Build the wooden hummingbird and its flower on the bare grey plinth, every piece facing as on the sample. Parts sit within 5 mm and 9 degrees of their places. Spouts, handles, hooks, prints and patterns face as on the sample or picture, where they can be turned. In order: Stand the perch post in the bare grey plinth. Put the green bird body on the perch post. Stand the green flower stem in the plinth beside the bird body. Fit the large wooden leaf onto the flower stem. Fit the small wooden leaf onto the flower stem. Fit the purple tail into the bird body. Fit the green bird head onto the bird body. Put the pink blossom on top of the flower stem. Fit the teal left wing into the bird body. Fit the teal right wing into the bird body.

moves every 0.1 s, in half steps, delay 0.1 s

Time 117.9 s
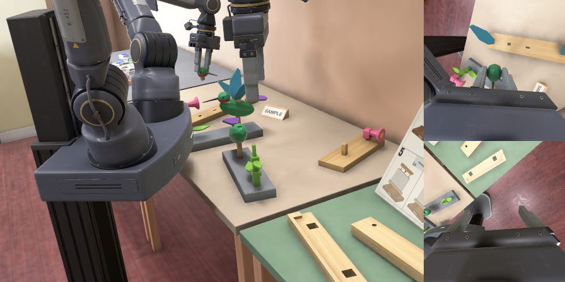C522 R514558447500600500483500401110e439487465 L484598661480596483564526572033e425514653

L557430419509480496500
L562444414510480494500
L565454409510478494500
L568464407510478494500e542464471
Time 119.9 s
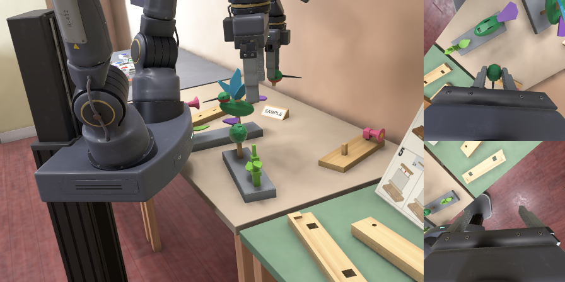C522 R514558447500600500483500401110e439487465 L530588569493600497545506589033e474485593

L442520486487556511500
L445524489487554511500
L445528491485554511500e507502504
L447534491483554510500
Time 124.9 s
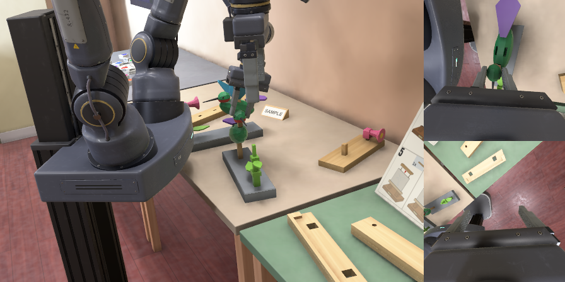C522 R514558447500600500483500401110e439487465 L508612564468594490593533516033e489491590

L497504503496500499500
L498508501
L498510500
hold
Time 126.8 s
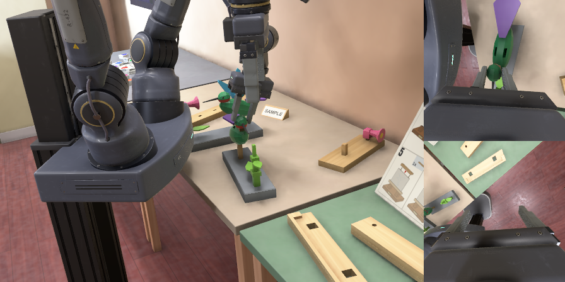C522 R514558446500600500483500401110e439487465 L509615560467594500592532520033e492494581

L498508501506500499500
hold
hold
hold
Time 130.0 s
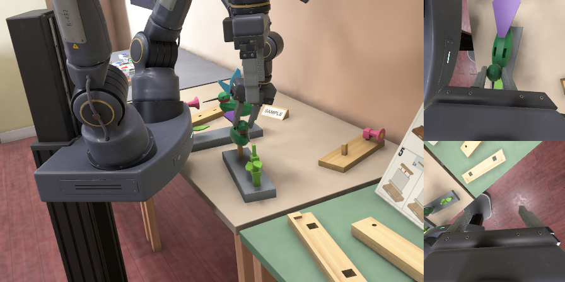C522 R514558446500600500483500401110e439487465 L509617557465593511592531523033e493496571

hold
L498516510502500499500
L496518509504500499500
L496520507506500499500
L496522507506500499500
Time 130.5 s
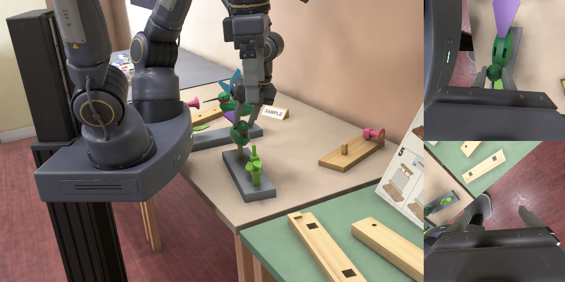C522 R514558446500600500483500401110e439487465 L509617557465593512592531524033e493497570

L496522509506502501500
L496520509
L496520509504500499500
hold
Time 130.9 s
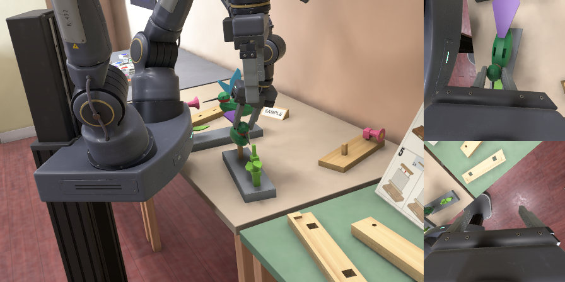C522 R514558446500600500483500401110e439487465 L510618557464592515592532524033e494498568

hold
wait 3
L496516509500500498500
L494518509499500498500
L494520509497500497500
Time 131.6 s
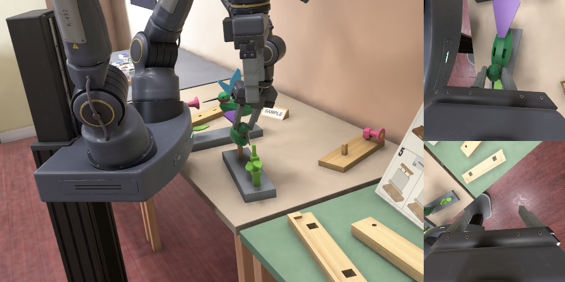C522 R514558446500600500483500401110e439487465 L509618557464592515592531525033e494498568

L494520509497500497500
L494524509
L494528509502500500500
L496528509504500501500
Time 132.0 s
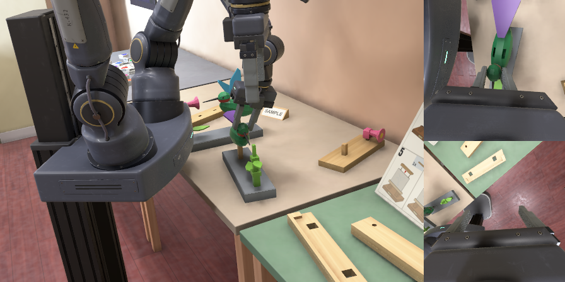C522 R514558447500600500483500401110e439487465 L509620558465593513592531524033e495498568

L496524509504500499500
hold
hold
L495520511500502498500
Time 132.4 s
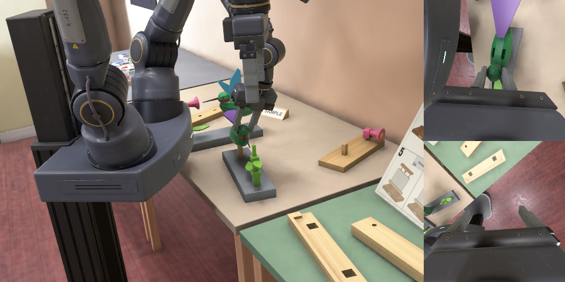C522 R514558446500600500483500401110e439487465 L509620557464592514592531525033e495499568

L495518513499502498500
L495518513497500497500
L494516515495500497500
L492514515492500498500
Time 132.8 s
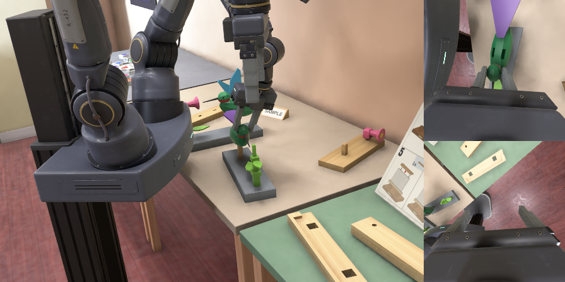C522 R514558446500600500483500401110e439487465 L509620558465593512592531524033e495498570

L492512517492500498500
L492510517490502498500
L491506519489502495500
L493504519486500497500
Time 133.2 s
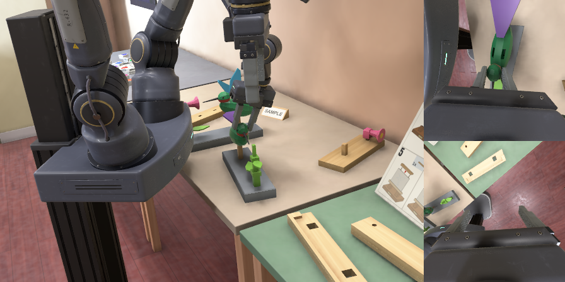C522 R514558446500600500483500401110e439487465 L509619559466594505592532521033e495496576

L493502519486500497500
L494500515486500497500
L495498513488500497500
L495498511490500498500
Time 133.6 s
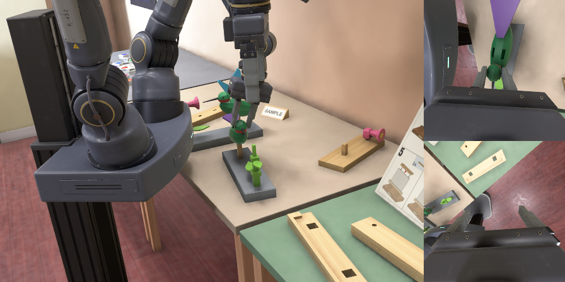C522 R514558447500600500483500401110e439487465 L508618562468595495593532518033e494494585

L496496509492500498500
L497498503500500500500
L498500500506500501500
hold
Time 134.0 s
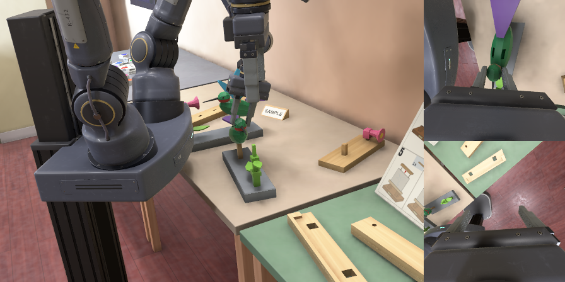C522 R514558447500600500483500401110e439487465 L508618562469595491593532517033e493494586

L498502500504500501500
hold
hold
L498500501
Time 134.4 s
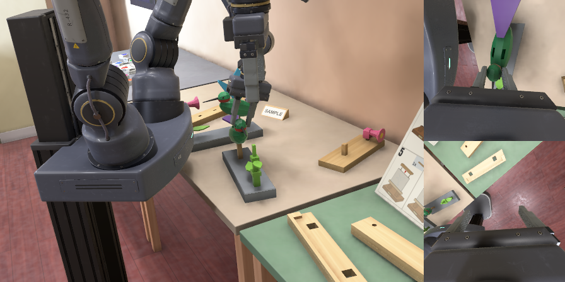C522 R514558447500600500483500401110e439487465 L508618562469595493593532518033e494494585

hold
hold
L498500501500500500524
hold
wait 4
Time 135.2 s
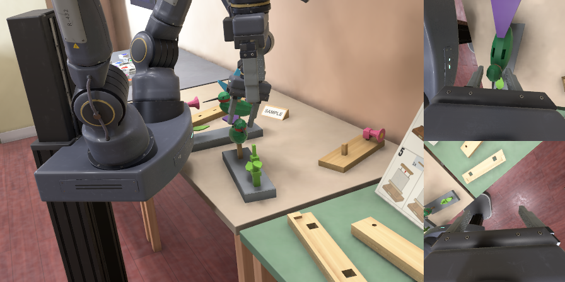C522 R514558447500600500483500401110e439487465 L508618562469595493593532518057e494494585

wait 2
L500494502
L500484502
L505466503
L511446505
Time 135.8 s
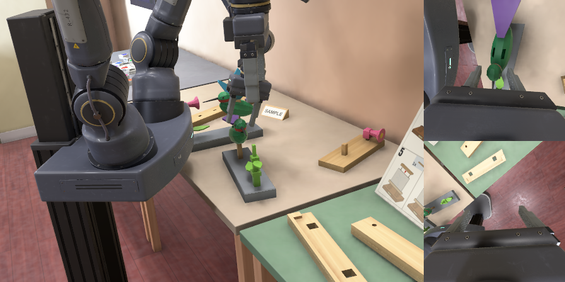C522 R514558447500600500483500401110e439487465 L508616562469595493593532518057e491492587

L534440512500498498500
L564450526499492494500
L590468536498486489500
L603482541497484487500e517510506
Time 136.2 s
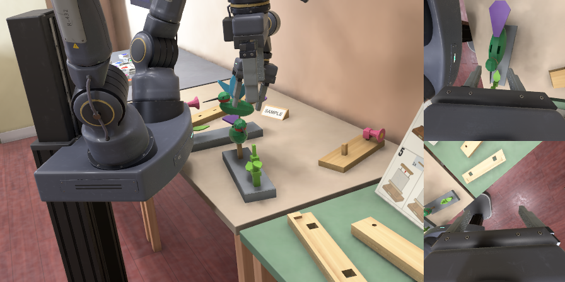C522 R514558447500600500483500401110e439487465 L518605565472596492593529521057e488490592

L608494540497482485500
L608504540496480483500
L608512540494478480500
L606518540494478480500
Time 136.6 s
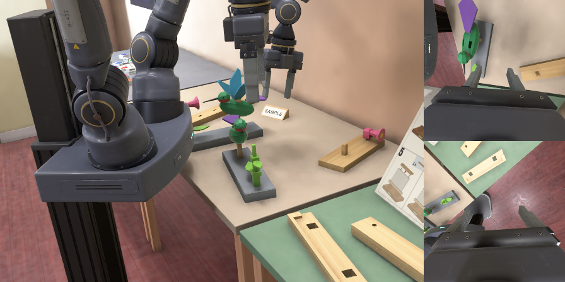C522 R514558447500600500483500401110e439488465 L541604574484598486592520533057e495494593

L608522538494476480500
L608524536493476480500
L607530536491476479500
L605534536490476481500
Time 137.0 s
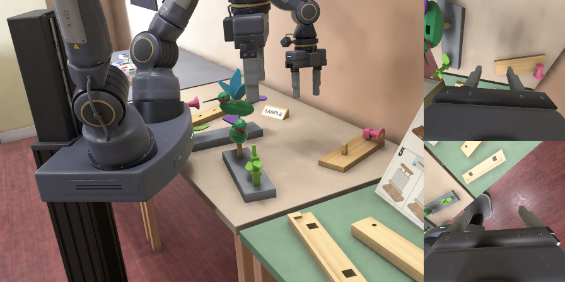C522 R514558447500600500483500401110e439488465 L564609581500598480587509548057e505502596

L602540531490478483500e559554512
L602546529490478483500
L597552525490480483500
L589560522489482485500
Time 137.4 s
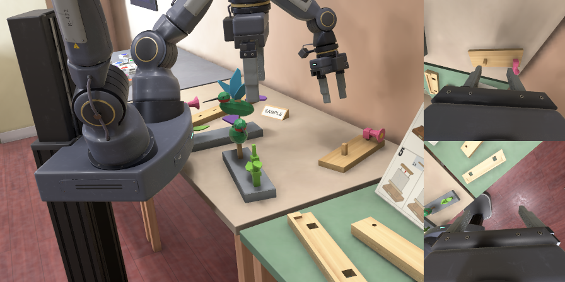C522 R514558447500600500483500401110e439487465 L586618588515595474579504561057e517514600

L576568516491484487500
L558570508492488490500
L537558499496492493500
L519542496
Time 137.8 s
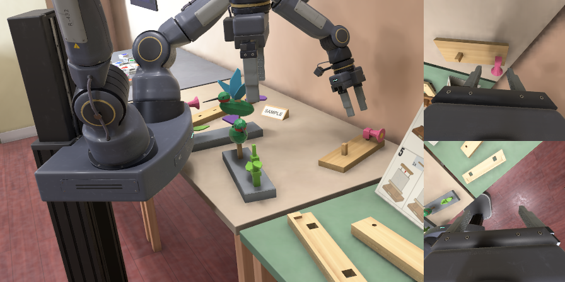C522 R514558447500600500483500401110e439487465 L601632591525592471573502568057e526529603

L507522496
hold
hold
L496498499
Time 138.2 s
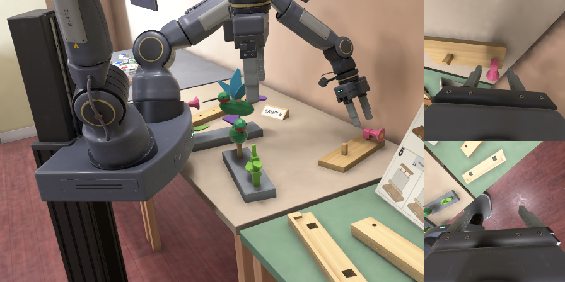C522 R514558447500600500483500401110e439487465 L603636590526592471572501569057e528532603

hold
hold
hold
L500504498498500500487
L503512495
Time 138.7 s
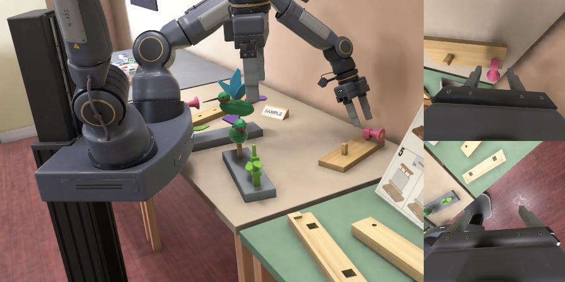C522 R514558447500600500483500401110e439487465 L603636590526592471572501569057e528532603

L506522491
L509528488
L509532490
L508530492
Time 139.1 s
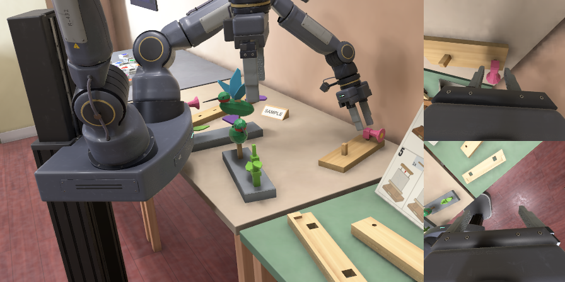C522 R514558447500600500483500401110e439487465 L605643588526592470572502569044e530537602

L506522493
L503514495
L500506498
hold
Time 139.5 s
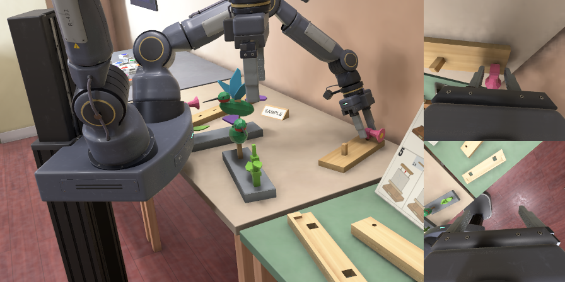C522 R514558447500600500483500401110e439487465 L606646587526592470572502569044e531541601

hold
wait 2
L498498500500500498460
L498498500500500498460
L498498500500500500460
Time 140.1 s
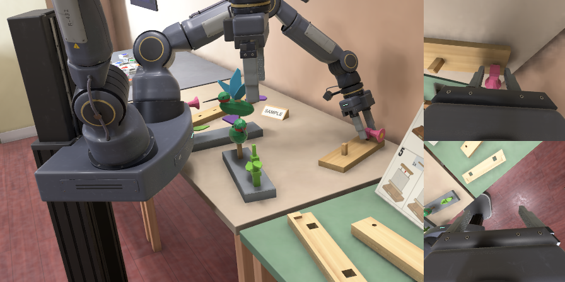C522 R514558447500600500483500401110e439487465 L606646587527592470572501569044e531540602

hold
L498498500500500500460
hold
hold
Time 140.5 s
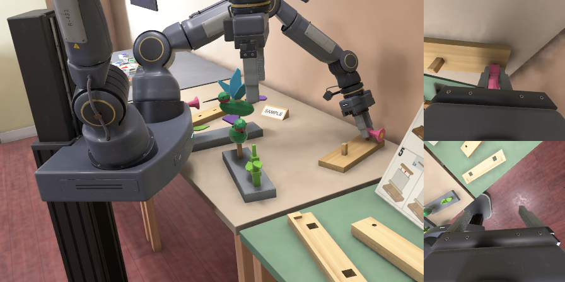C522 R514558447500600500483500401110e439487465 L606646587527592470572501569020e531540601

hold
L498496501499500498500
L498492501496500493500
L498482501494500490500
L498466500496502493500
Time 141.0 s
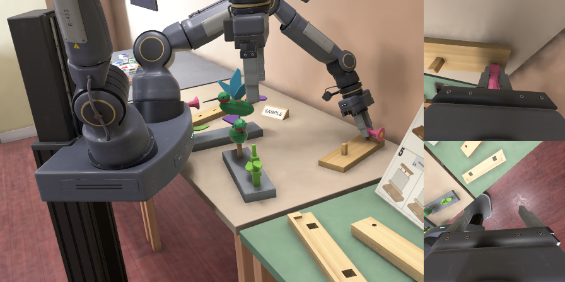C522 R514558447500600500483500401110e439487465 L606645587530590468572500569020e530539604

L498454500497498497500e489470495
L497444497500494502500
L494436492500484508500
L489434487500468516500
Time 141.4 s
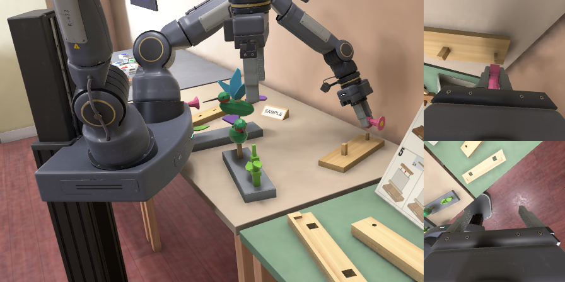C522 R514558447500600500483500401110e439487465 L605634586531590469569502573020e527530601

L484436480501458521500
L479444474501454521500
L476450470504452519500
L477456468504450519500
